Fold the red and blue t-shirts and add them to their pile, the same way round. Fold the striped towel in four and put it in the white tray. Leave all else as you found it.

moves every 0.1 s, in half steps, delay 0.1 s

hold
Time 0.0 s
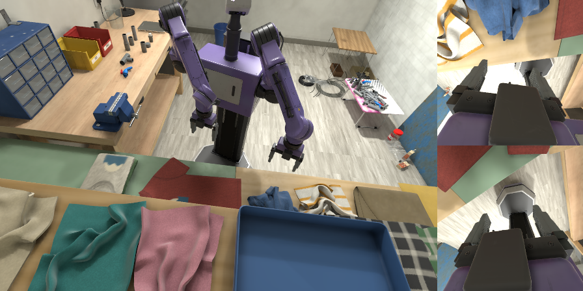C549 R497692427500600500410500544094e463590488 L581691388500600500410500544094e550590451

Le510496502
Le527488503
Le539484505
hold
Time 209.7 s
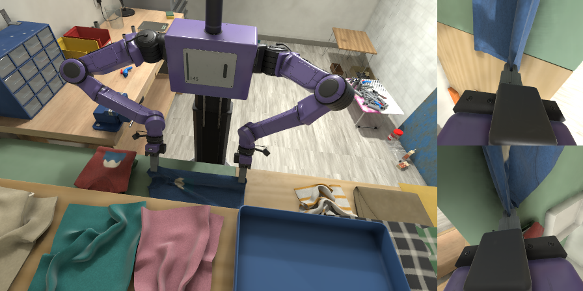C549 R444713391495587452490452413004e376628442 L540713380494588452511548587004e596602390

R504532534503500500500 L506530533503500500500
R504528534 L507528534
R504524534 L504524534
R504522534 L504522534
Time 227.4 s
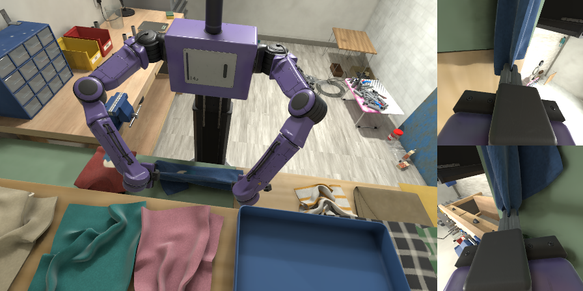C549 R446713387508577563491564423004e399627412 L540713376508577563509436577004e577609383

R496532469508500500500 L497532470507500499500
R496526469 L496526469504500499500
R496520469 L497520467
R496516469 L497516467
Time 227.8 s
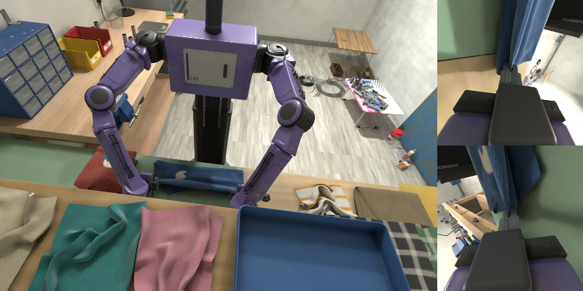C549 R445718381508574567491567427004e408632408 L539718370508574566509433574004e571618383

R494512470 L497512470
R496508471 L497508470
R497504473 L497506473
R496502474 L497504473
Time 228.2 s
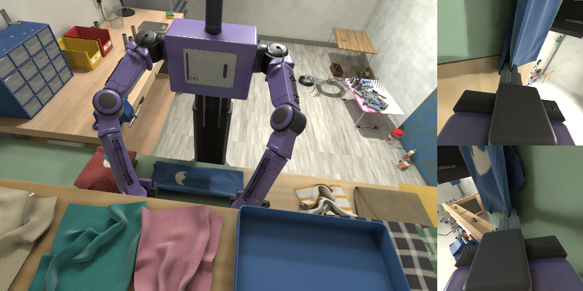C549 R444720376508574567491567426004e414634406 L538720365508574566509433574004e566624383

R497502476 L498502477
R498502480 L498500480
R498500486 L498500486
hold
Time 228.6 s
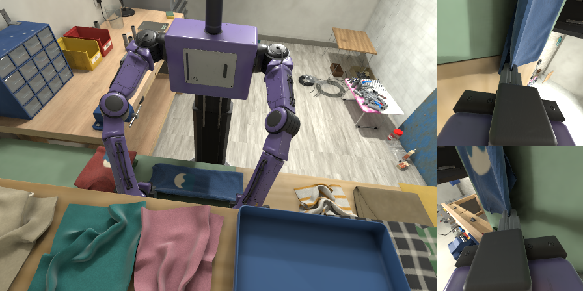C549 R444721372508574567491567426004e420636404 L538721361508574566509433574004e562628384

L500500497
hold
R500500500
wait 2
R500500500500500500522 L500500500500500500522
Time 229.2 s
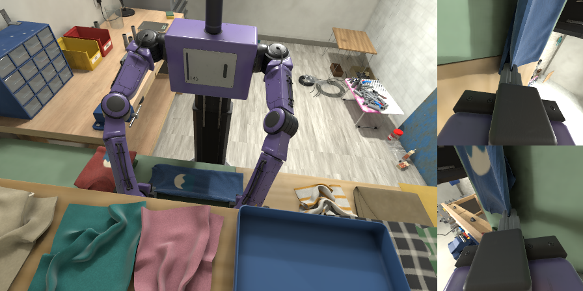C549 R444721371508574567491567426004e420636404 L538721360508574566509433574004e562629384

hold
hold
hold
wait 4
R498494489496500501500 L499494490497500500500
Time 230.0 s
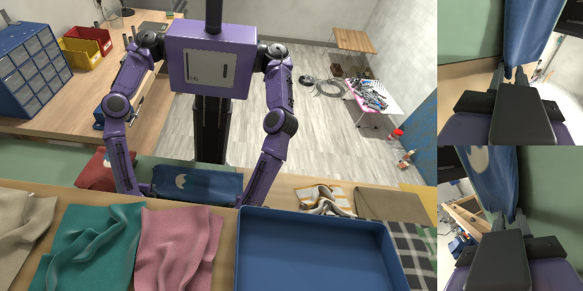C549 R444721371508574567491567426026e420636404 L538721360508574566509433574026e562629384

R497486476490500501503 L498486480491500502503
R495476464484500501500e483482499 L496476469486500502500
R493470463480500502503e470476503 L496470463480500502500
R496466469477502505500 L496466466477500505500
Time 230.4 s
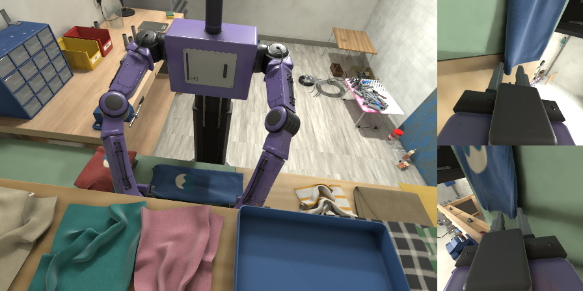C549 R443718367508578562491562422030e419635403 L537718356508578562509437577029e562626384

R497462479474504504506 L496462474476504506507
R500458494473512509500 L492458485473512509500e547424495
R504452510470520511505 L485454495470522511505
R509448527468528516500 L472452502468528516500
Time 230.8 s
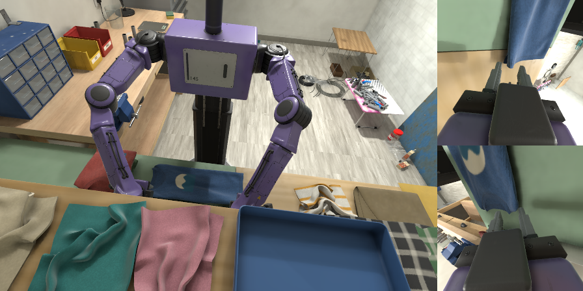C549 R443712364506587549485549414041e410628405 L537712352507587549514450586041e567616382

R514446542467530514506 L463450507467530517506
R517450552467530514500 L457454509467530517500
R520456555468530513504e434454552 L453462511467530517504
R522470553473534511500e451466542 L453474511474532516500
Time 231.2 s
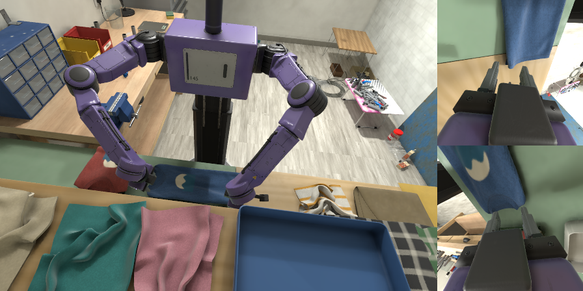C549 R445702372504596526464526410051e393615415 L529703353505596527536473589051e575599384

R522484548477536510500e465478532 L453486511480536513500
R525494542485540508500e478486520 L456494511488540511500
R529498538488544505504e485488513 L457498512492542510504
R534500537491546502500e493494507 L457500512497544508500
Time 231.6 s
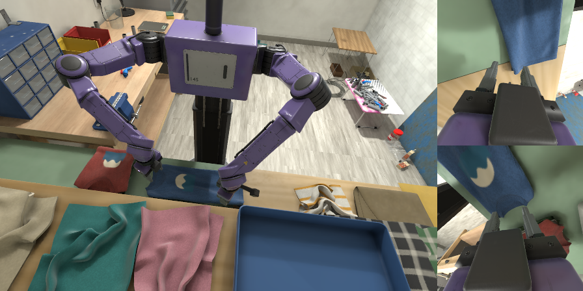C549 R449700379504599514443513419055e388611420 L521701355503599517557484580055e574596384

R539502537491546502500 L455502514498546507500
R545502537493546501500 L455502514498546507500
R549502536491546502504 L455500514498546507504
R554502535491546502500 L455502514498546507500
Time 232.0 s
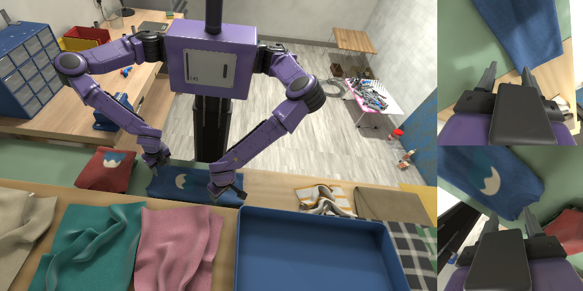C549 R456700385505600508425509435059e387610420 L515702357503599515575488565059e572597383

R557504532491548502500e522500477 L453504513498546507500
R561504531493548501500 L451504512498546507500
R565506530493548501504 L450504513500546508504
R569506529491546502500 L450506513500546508500
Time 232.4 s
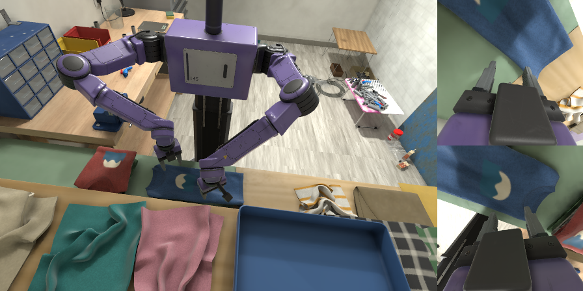C549 R467701391505600501408504462063e393609414 L505702360503599514592492538063e566601383

R574508527491546502500e557502453 L450506513498546507500
R578510526491546502500e566504451 L450508513498546507500
R581512526491546502504e577508451 L447508513498546507504e472526499
R578512523491544502500e581508453 L450508510498542507500e475530499
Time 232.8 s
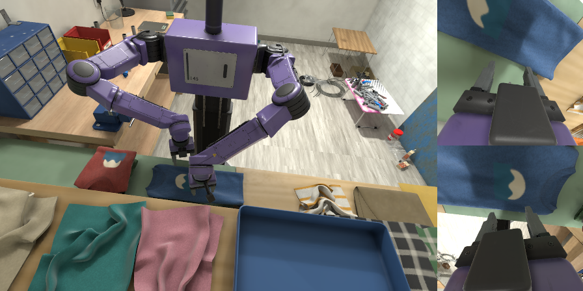C549 R480703396502600494401501488067e405610406 L496703362503599512599496511067e561604382

R573512520493540501500e580510460 L453510511498538507500e476526500
R560510516493532501500e567506469 L464508508498530504500
R546508512494524500500e553506478 L471506507498524504500
R527504508497516500500e530504489 L483504505
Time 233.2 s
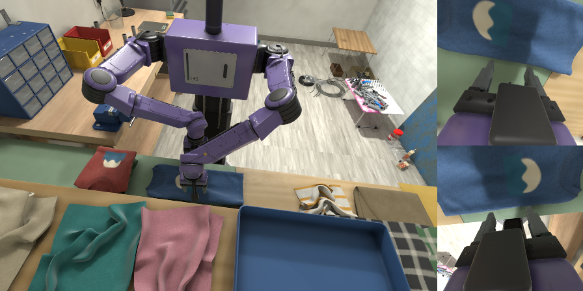C549 R491705399499600490400500509067e417611400 L490705363502599511600499491067e557608382

hold
hold
hold
hold
R501510499 L501510501
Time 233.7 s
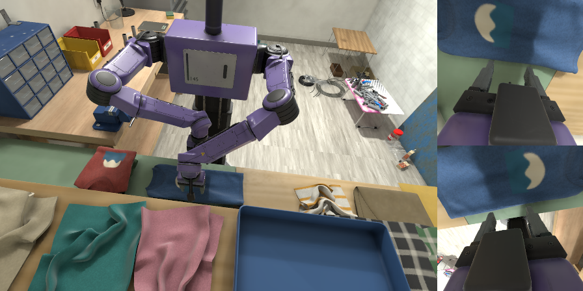C549 R492705399499599490401500512067e419611399 L488705363502599511599500489067e556609382

R503522497500498500503 L503520503500500500503
R504536496 L504536507
R504546496 L505546509
R504552496e513538499 L507552510
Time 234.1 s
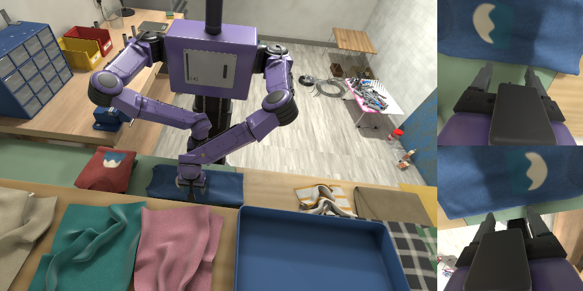C549 R493708399499599490401500512070e420613399 L489708364502599511599500489070e556610382

R506554495e511542501 L507554510
R504550496e510540502 L505550509499502501500
R504546496 L505546509
R503538497 L505536506
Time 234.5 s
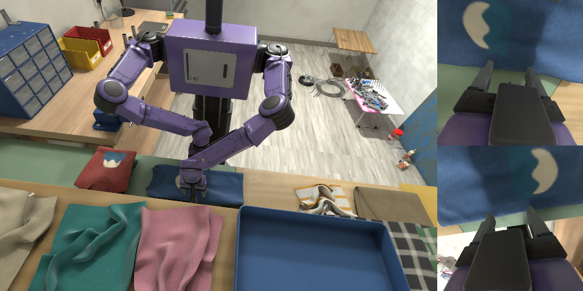C549 R494718398499599490401500511070e423621399 L490718366502599511599500488070e554616383

R503528497 L504528504
R501516499
L500508503
hold
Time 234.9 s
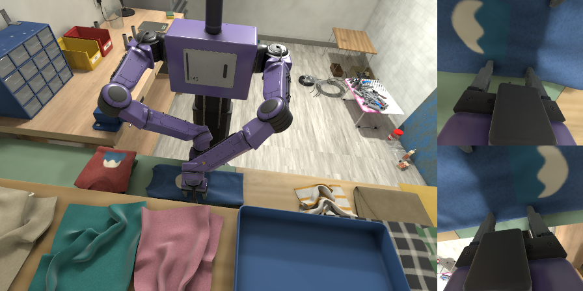C549 R494723397499599490401500511070e424623399 L490723367501599510599500488070e554618383

hold
hold
R500502500
R500504500 L500504500
R500506500 L501506501
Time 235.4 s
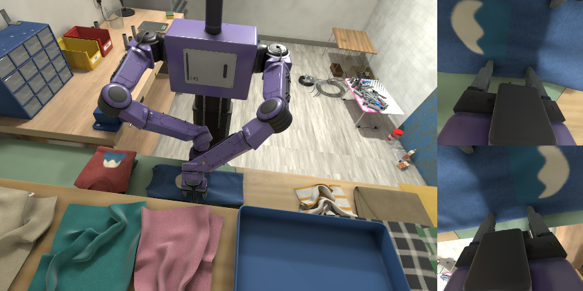C549 R494723397499599490401500511070e424624399 L490723367501599510599500488070e554618383

R500506500 L501508501
R500508500 L501508501
R500508500 L500510500
R500508500 L500510500
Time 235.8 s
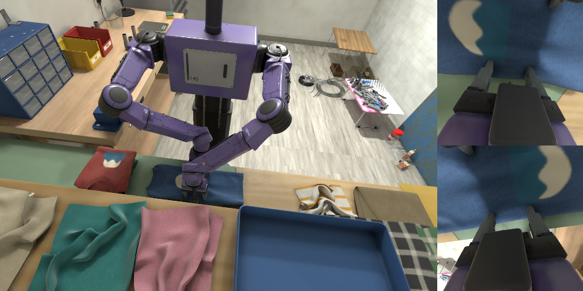C549 R494724397499599490401500511070e424624399 L490724367501599510599500488070e553619383

R500508497 L500510500
R500508497 L501508501
R500508497 L501508501
R499508499500500500492 L501508501500500500492
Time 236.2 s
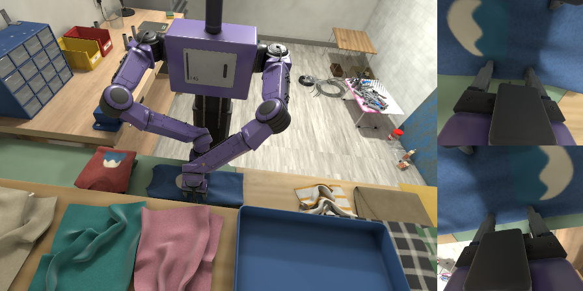C549 R494725397499599490401500511070e425625399 L490725367501599510599500488070e553620383

hold
hold
L499506501
R500506500500500500493 L499506501503500500493
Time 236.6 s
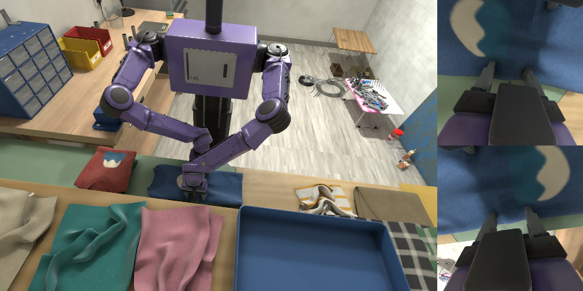C549 R494726397499599490401500511063e425625399 L491725367501600510599500488063e553620383

hold
hold
hold
R499504499499500499493 L500508500500500500493
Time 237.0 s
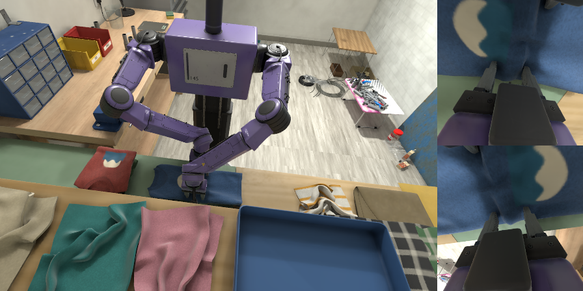C549 R494725397498599490401500511056e425625399 L490725367501599510599500488056e553620383

hold
R499506499 L501506501
hold
R499506499501500499493 L500506500501500501492
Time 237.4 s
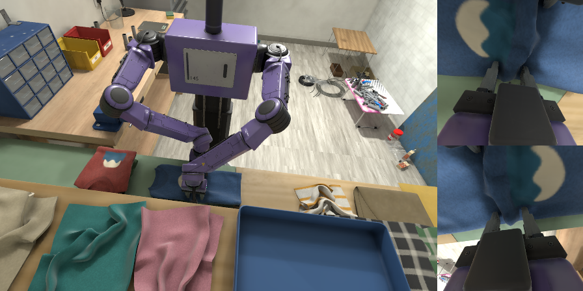C549 R494725397499599489401500511049e425625399 L490725367501600510599500488049e553620383

hold
L500508500501500501503
hold
R501506499500502500492 L500506500501500499492
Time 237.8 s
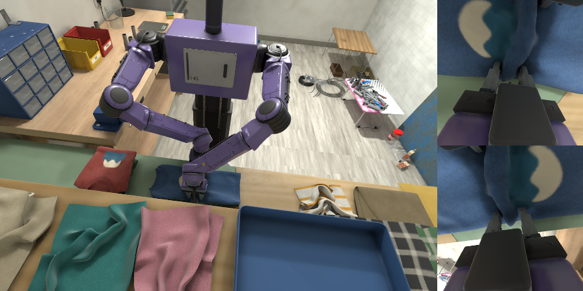C549 R494725397499599489401500511043e424625399 L490725367501600510599500488044e553620383

L500506500501500499490
R501506499500500500503 L500508500
R499506499 L501508501501500501503
R499506499500500500492 L501508501501500501494
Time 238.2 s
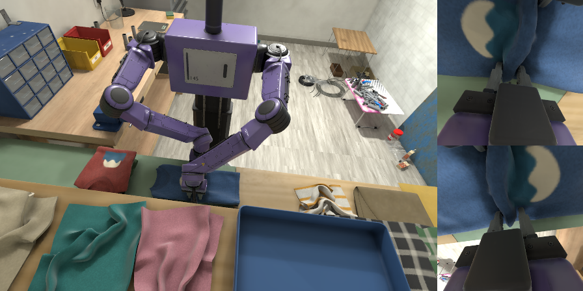C549 R494725397499599489401500511038e425625399 L490725367501599510599500488035e553620383

R499506499500500500490 L500506500500500500490
hold
L500508500500500500503
R499506499500500500493 L500508500501500501494
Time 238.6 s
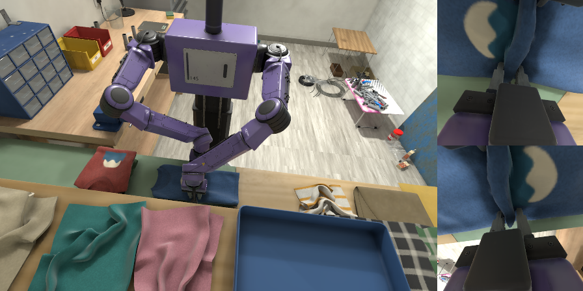C549 R494725397499599489401500511028e425625399 L490725367501600510599500488031e553620383

L501508501503500500490
hold
hold
R499506499501500499493 L500506500500500500494
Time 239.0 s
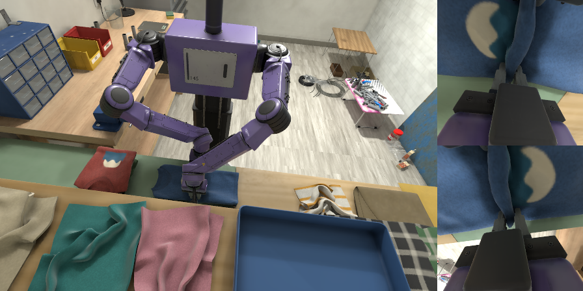C549 R494725397499599489401500511022e425625399 L490725367501599510599500488021e553620383

hold
L500508500
R499506499500502500500
R499506499500502500492 L500508500503500500492
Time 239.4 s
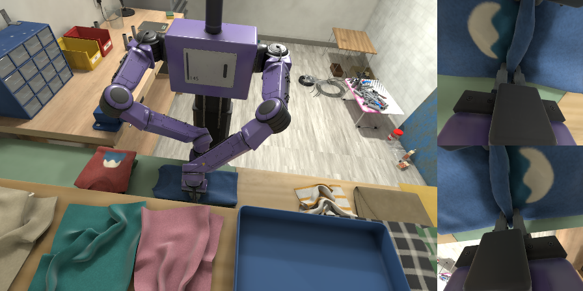C549 R494725397499599490401500511016e425625399 L490725367501600510599500488016e553620383

R499508499500500500492 L500508500503500500492
R500506500500500500500 L501508501501500499495
L501508501500500500495
R499506499500500500495
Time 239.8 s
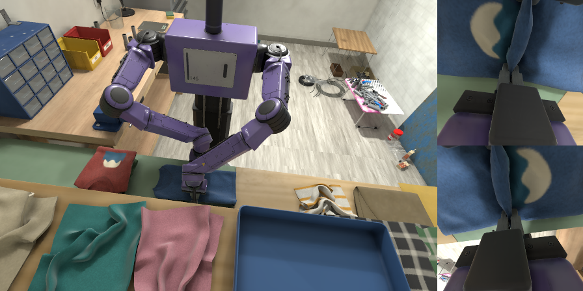C549 R494725397499599489401500511009e425625399 L490725367501599510599500488009e553620383

R499508499500500500495
hold
R499506499 L500506500
L500508500
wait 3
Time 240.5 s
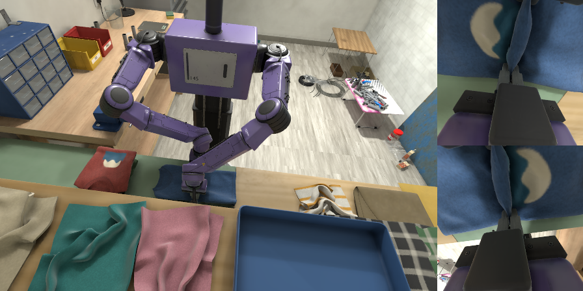C549 R494725397499599489401500511007e425625399 L490725367501600510599500488009e553620383

R500502500 L501502501
R500494500 L501496501
R500482500 L500484500
R500468500503502500500 L500472500
R500458500 L500460500
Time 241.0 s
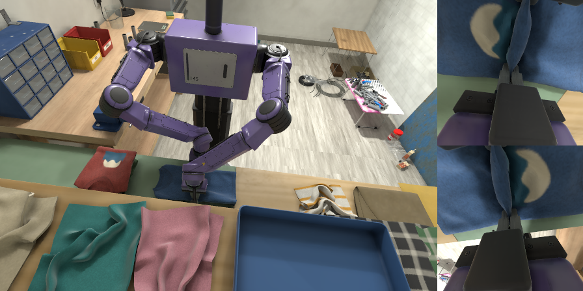C549 R494724397499599489401500511007e424623399 L491724367501599510599500488008e554618383

R500452500e490468498 L500452500501500499500
R499444501e489466499 L500444500
R500436500e484462501 L499436499
R499426499 L499428499
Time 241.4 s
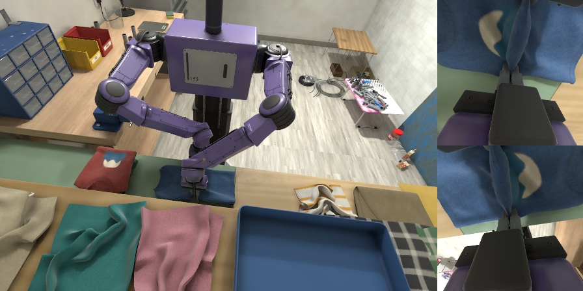C549 R494715397499600490401500512007e422617399 L490715367501599511599500488008e555611382

R499420499 L499420496
R499412499e486442505 L499412499e520452501
R499408499e483440508 L499406499
R499406499e483440511 L497404497
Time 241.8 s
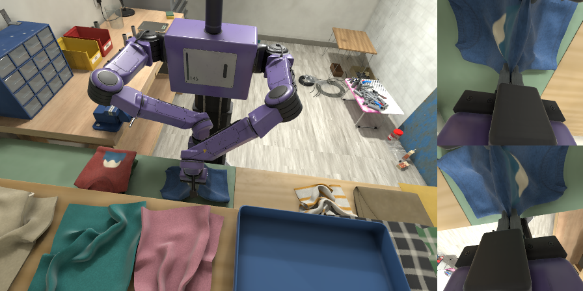C549 R494703397499599490401500512007e420609399 L490703366501599511599500488008e558604382

R499406499e487440512 L497406497
R497410500e484442515 L497408497
R497414500501498501500e487450515 L500412497
R494420497500492500500 L499418499501492501500
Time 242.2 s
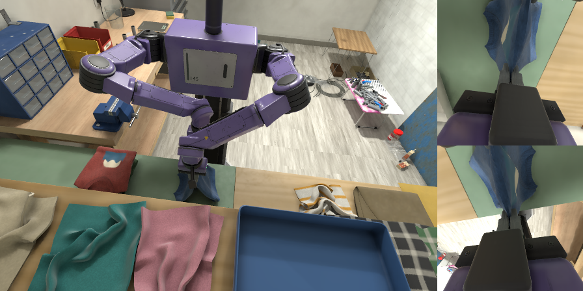C549 R494687397499600490401500512007e417599401 L490687366501599510599500488008e561595384

R492424497500484500500 L501424499500484500500
R485428495500474500500 L503428497500474500500
R478430496501468501500e459474526 L506430497501468499500
R471432494500466500500e453486529 L509432498501466499500
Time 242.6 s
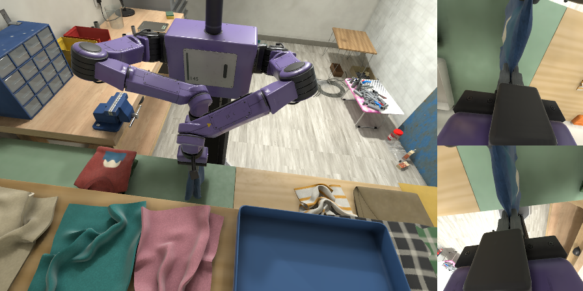C549 R492673396500599490400500504007e413591405 L490673365500599510600500496008e564587386

R466438496500464500500e450492532 L511438498501464499500
R465450494500464500500e452498530 L511448498500464500500
R465462494500464503500e459502526 L511460498500464500500
R466472493500464503500 L508472500500464500500
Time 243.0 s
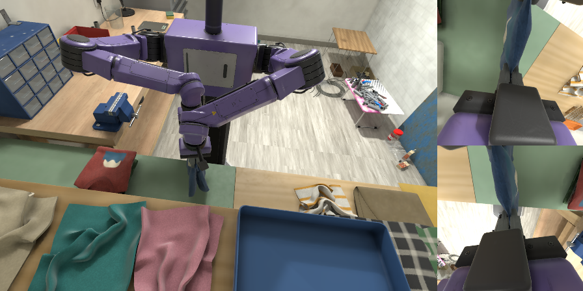C549 R486661395503599490402501480007e402590411 L492661365498599510598500520008e567579389

R469480493500464500500 L507480502501464499500
R471484492500464500500 L506484503501464499500
R471486492500464500500 L505484506501464499500
R471488492500464500500 L505486509500464500500
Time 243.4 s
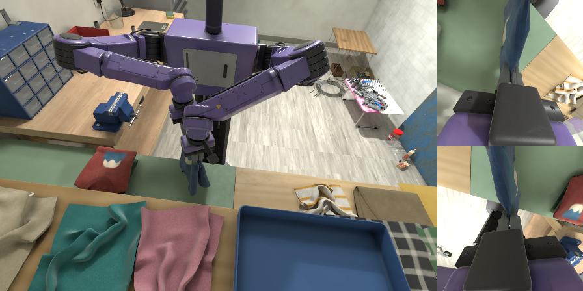C549 R481657394505599491408501460007e396591415 L493658365496599510592500540008e568574392

R472488493500464500500e468522521 L507488510500464500500
R473490492500464500500 L505490512500464500500
R472492490499464501500 L505492514500464500500
R474494489499466501500 L504494513500466500500
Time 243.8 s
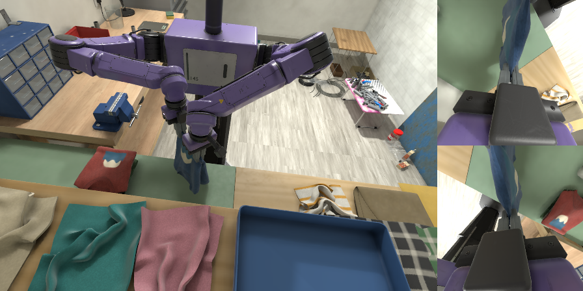C549 R476656392506599492418501443007e392594418 L494656367494599509582500557008e569571394

R476496492500470500500 L502496514500470500500
R480498493500476500500 L502498511500476500500e505490509
R486500494500480500500 L502498511500482500500
L503498506500488500500
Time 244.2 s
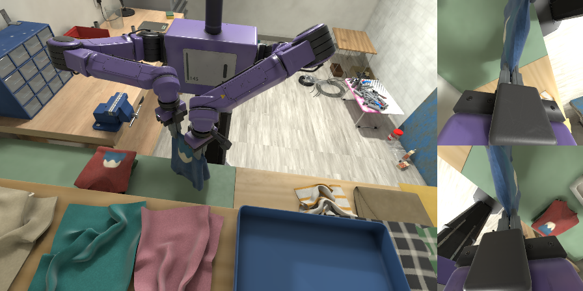C549 R472655391508599493430501428007e388597421 L494655369492599508569500572008e570568396

hold
L500500500
hold
R499498501
